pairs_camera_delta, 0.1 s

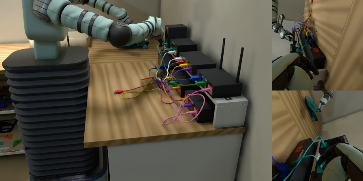R 142 -221 1362, 40 76 51, 1 -56 83, 8, tips 14 25 91, 15 55 92, 5 36 62. L 25 -345 1698, 61 64 46, -23 -41 88, 8, tips 14 -25 90, 15 -54 92, 6 -37 62. Base. Camera 531, -2 -90 -43

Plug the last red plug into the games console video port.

R: position x=-15 y=+11 z=+26 rotation rx=-2.2 ry=-8.2 rz=+0.4 grip=-1 thumb thumb_x=+0 thumb_y=-1 thumb_z=+0 index index_x=+0 index_y=+0 index_z=+0 middle middle_x=+0 middle_y=+0 middle_z=+0 | L: position x=+0 y=+0 z=+0 rotation rx=+0.1 ry=+0.0 rz=+0.0 grip=-1 thumb thumb_x=+0 thumb_y=+0 thumb_z=+0 index index_x=+0 index_y=+0 index_z=+0 middle middle_x=+0 middle_y=+0 middle_z=-1 | base forward=+0 left=+0 turn_left=+0.0
